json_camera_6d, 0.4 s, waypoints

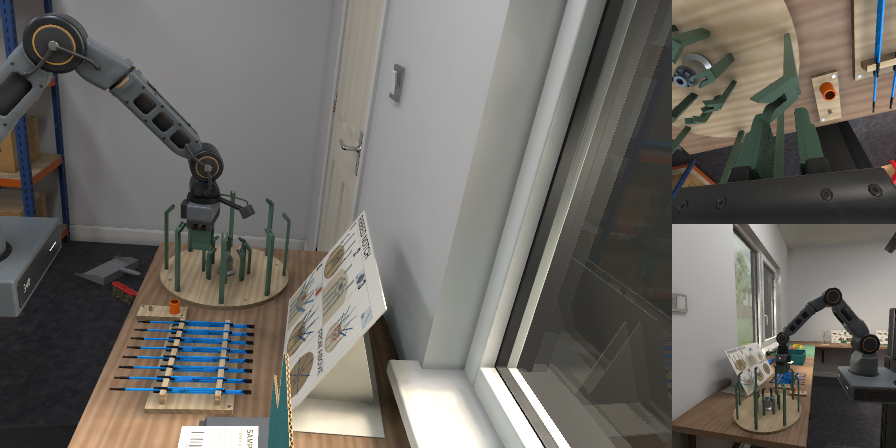R -302 40 1148, -13 91 39, 1 39 -92, 23. Base. Camera 664, 13 -91 -38
{"arm": {"position": [-0.302, 0.040, 1.148], "rotation": [0.992, 0.116, 0.056, 0.006, 0.391, -0.920], "gripper": 0.023}, "base": [0.000, 0.000, 0.000]}

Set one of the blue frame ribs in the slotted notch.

{"arm": {"position": [-0.288, 0.132, 1.072], "rotation": [0.988, 0.092, 0.124, 0.078, 0.392, -0.917], "gripper": 0.023}, "base": [0.000, 0.000, 0.000]}
